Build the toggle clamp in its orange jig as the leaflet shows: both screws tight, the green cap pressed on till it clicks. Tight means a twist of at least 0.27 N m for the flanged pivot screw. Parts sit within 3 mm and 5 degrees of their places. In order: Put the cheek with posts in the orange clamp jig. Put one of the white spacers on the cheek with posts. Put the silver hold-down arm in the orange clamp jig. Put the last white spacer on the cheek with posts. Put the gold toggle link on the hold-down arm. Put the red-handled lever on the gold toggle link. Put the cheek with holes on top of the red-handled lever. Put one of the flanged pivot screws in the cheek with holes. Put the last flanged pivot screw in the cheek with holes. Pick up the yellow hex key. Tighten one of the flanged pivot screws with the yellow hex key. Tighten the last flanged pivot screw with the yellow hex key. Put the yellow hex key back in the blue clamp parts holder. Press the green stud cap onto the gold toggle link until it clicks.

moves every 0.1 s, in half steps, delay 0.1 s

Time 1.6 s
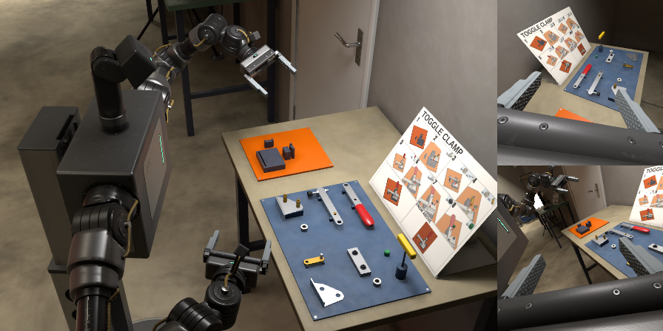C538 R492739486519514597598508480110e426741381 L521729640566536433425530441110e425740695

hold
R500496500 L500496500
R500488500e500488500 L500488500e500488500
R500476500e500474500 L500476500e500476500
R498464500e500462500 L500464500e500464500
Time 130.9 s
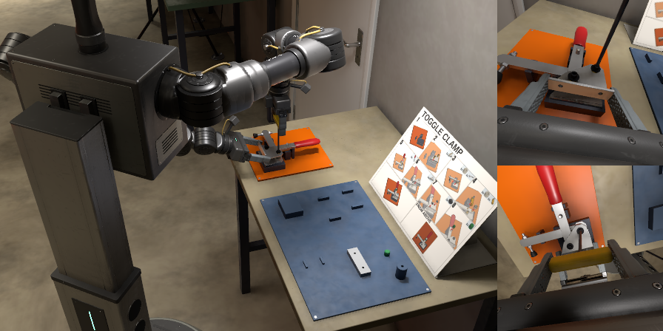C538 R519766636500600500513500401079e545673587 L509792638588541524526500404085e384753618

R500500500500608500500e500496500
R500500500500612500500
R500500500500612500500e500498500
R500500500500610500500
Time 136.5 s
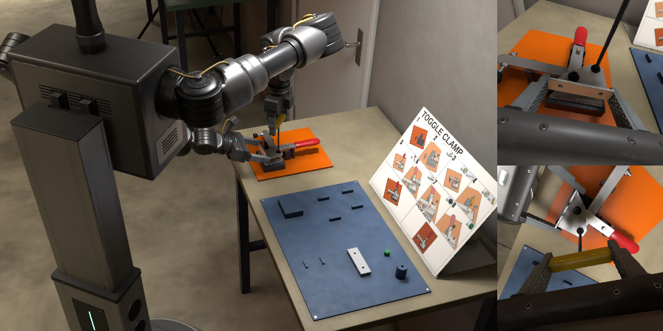C538 R519766635501600500555500583079e543665589 L509792638588541524527500404085e384754617

R500500502500608502500
R498500502500610500500
R498500500500612500500
R498500500502610500500e506512494
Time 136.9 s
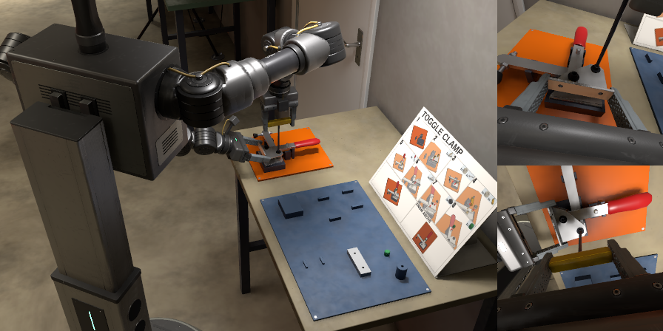C538 R519766635500600500598500518079e544670588 L509792638588541524527500404085e384754617

R500500500502612500500
R500500502500612500500
R500500502500612500500e500502502
R500500502500612500500
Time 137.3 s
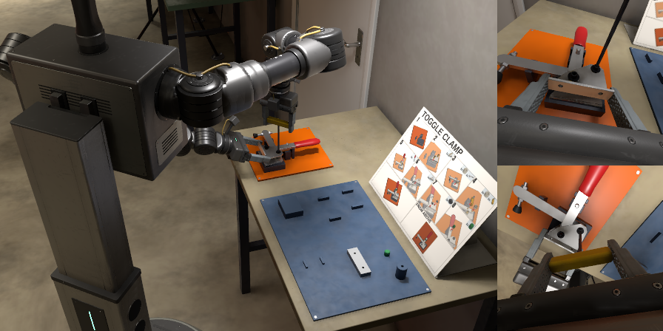C538 R519766635500600500581500441079e545674586 L509792638588541524527500404085e384754618

R498500500500608500500e500496502
R500500500502610500500e498494502 Le498496498
R500500500500610500500
R500500500500610500500e500502500
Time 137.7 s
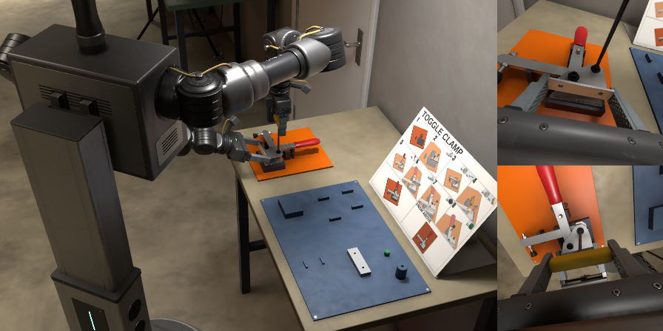C538 R519766636500600500513500401079e545673587 L509792638588541524526500404085e384754618

R500500500500612500500e500496502
R500500500500612500500
R500500500500610500500e500498502
R500500500500610500500
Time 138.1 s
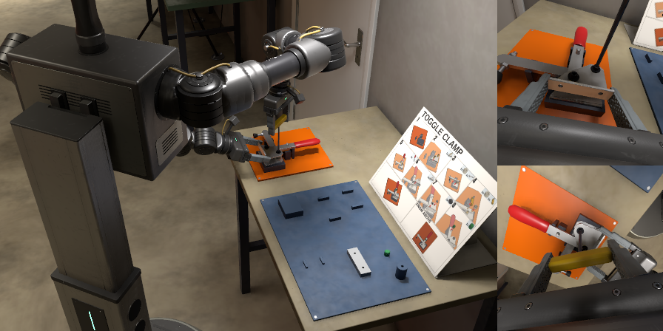C538 R519766636500600500438500422079e545674586 L509792638588540524527500404085e384754617

R500500500500610500500e500502502
R500500500500612500500e500496502
R500500500500610500500
R498500500500612500500e502512500
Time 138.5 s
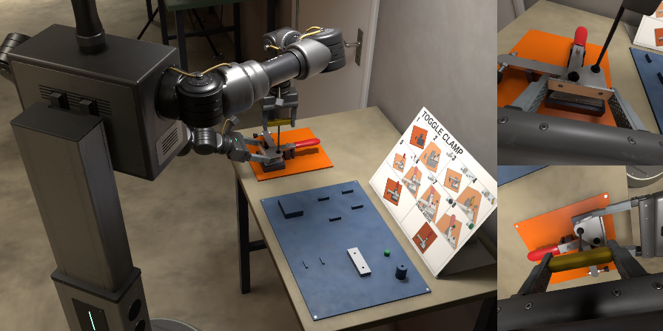C538 R519766636500600500400500491079e545673587 L509792638588541524527500404085e384754618

R500498500500604500500
R500498500502566500500
hold
hold
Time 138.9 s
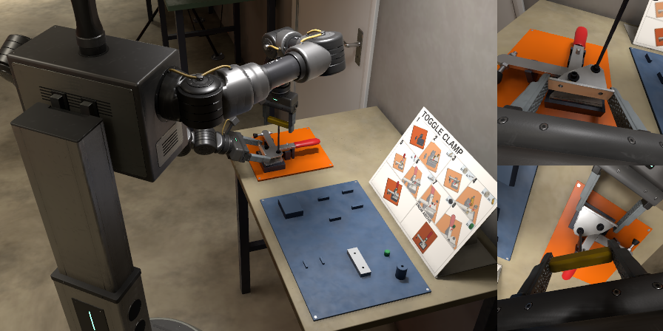C538 R519766636500600500417500556079e545676586 L509792638588541524526500404085e384755618

R498498500500500500500
hold
R498498500500498500500
R500490500500484500500
R498482500500464500500e500466504
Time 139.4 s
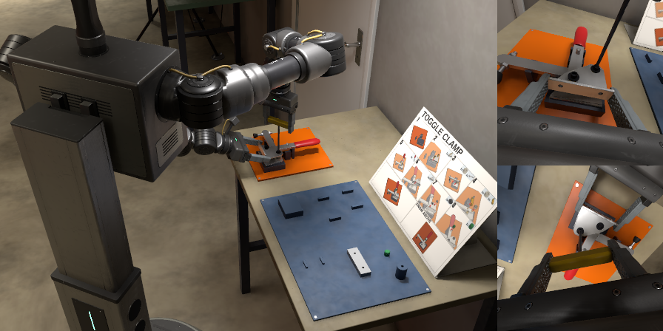C538 R519766635501600500418500557079e546676586 L509792638588541524527500404085e384755618

R498484500500434500500e496456506
R498494500498408500500e495464508
R500500500498396500500
R500500502498394500500
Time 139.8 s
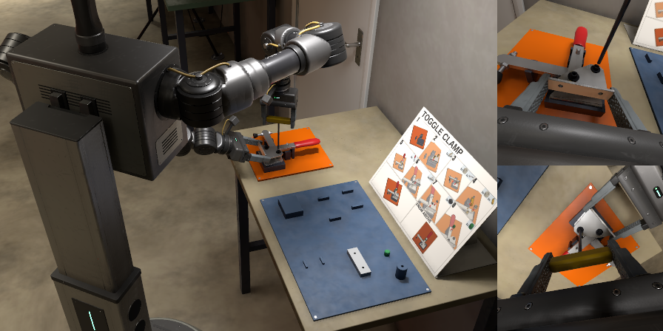C538 R519764635500600500401500516079e545669587 L509792638588540524527500404085e384754617

R500500500500392500500
R500498500500392498500
R498500500500392498500
R498500502500390500500
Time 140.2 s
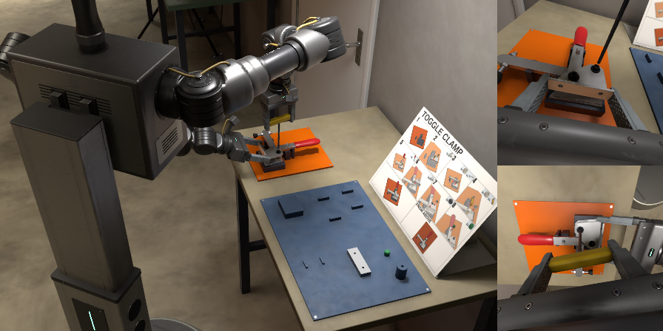C538 R519764636500600500419500442079e544666588 L509792638588540524527500404085e384753617

R498498502500392500500
R500498500500392500500e492476505
R498500500500392500500
R498498500498392498500
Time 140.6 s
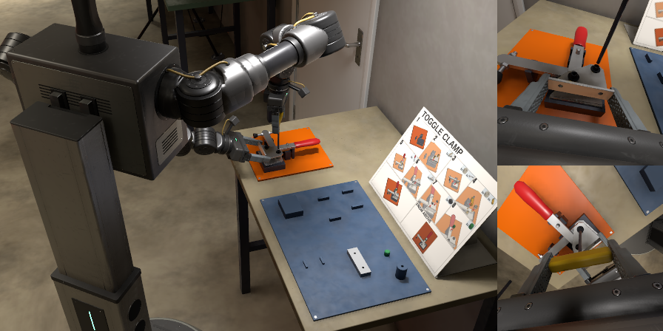C538 R519764636500600500485500401079e543663589 L509792638588541524527500404085e384754617

R500498500500392498500
R498500500500390500500e500496500
R500500498500392500500e504504496
R500498500500392500500
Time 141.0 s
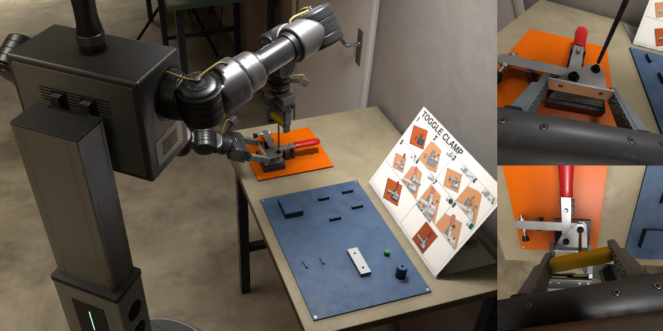C538 R519764636500600500560500420079e541660590 L509792638588541524526500404085e384754618

R500500498498392500500e502504498
R498498500500390500500
R498500500500390500500e502504498
R500500500500390498500
